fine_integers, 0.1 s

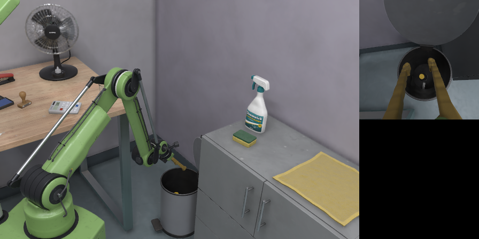R 821 -261 461, 54 -31 -78, -49 -87 0, 51. Camera -816 -789 1796, 81 27 -52, 33 -94 3
82103,-26143,46073,27216,-7119,9540,5121

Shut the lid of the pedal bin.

82107,-26147,46033,27215,-7122,9552,5204
